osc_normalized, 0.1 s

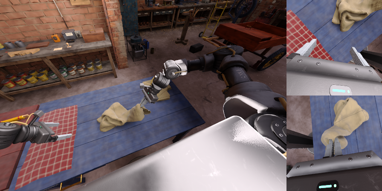R 453 -146 1012, -3 59 -81, 100 5 0, 4. L 457 326 1012, 28 -37 -89, -79 -61 0, 110. Base. Camera 121 -28 1547, 58 -23 -78, -37 -93 0

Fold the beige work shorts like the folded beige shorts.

[-0.027, -0.054, -0.049, -0.013, 0.004, -0.023, 0.96, 0.003, -0.002, -0.007, 0.000, 0.000, 0.000, -1.00, 0.000, 0.000, 0.000]
